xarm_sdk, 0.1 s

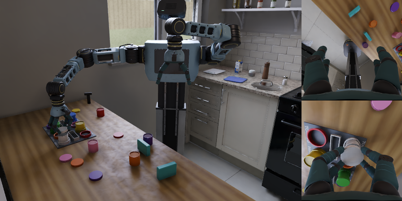R 427 -554 86, 0 0 -100, 86 -52 0, 35, tips 20 -24 129, 19 28 131, -19 28 131, -19 -25 130. L 484 18 380, 0 0 -100, 0 -100 0, 112, tips 19 66 131, 19 -66 131, -19 -66 131, -19 66 131. Base. Camera 1446 32 648, -93 -11 -35, -11 99 0
right.set_servo_cartesian([427.1, -554.3, 86.2, -180.0, -0.1, 58.9])
right.set_gripper_position(269)
right.move_thumb(20.1, -23.6, 129.4)
right.move_index(18.6, 27.9, 130.6)
right.move_middle(-18.6, 28.3, 130.7)
right.move_ring(-18.6, -25.3, 130.2)
left.set_servo_cartesian([484.0, 18.4, 379.5, -179.9, 0.1, 0.0])
left.set_gripper_position(850)
left.move_thumb(18.6, 66.1, 131.0)
left.move_index(18.6, -66.1, 131.0)
left.move_middle(-18.6, -66.1, 131.0)
left.move_ring(-18.6, 66.1, 131.0)
base.move(0.0, 0.0, 0.0)

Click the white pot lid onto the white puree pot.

right.set_servo_cartesian([427.3, -554.4, 85.8, -180.0, 0.0, 58.9])
right.set_gripper_position(159)
right.move_thumb(18.8, 6.8, 114.8)
right.move_index(19.6, -20.1, 101.6)
right.move_middle(-17.6, -19.7, 101.7)
right.move_ring(-17.6, 21.7, 101.2)
left.set_servo_cartesian([484.5, 18.5, 379.2, -179.9, 0.1, 0.0])
base.move(0.1, -0.1, 0.0)
